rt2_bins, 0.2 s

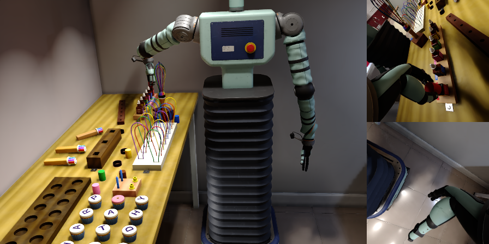R 56 -335 555, -67 24 -70, 64 -27 -72, 81, tips 13 -10 103, 18 89 104, 3 90 105. L 414 505 923, 17 10 -98, 82 54 19, 20, tips 13 -23 104, 20 -55 105, 6 -55 105. Base. Camera -1852 30 1588, 92 12 -37, 10 -99 -6

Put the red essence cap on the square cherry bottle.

0 128 128 128 128 128 128 0 128 128 128 128 128 128 128 128 128 128 128 130 130 128 148 185 128 131 128 128 126 128 128 126 128 128 128 128
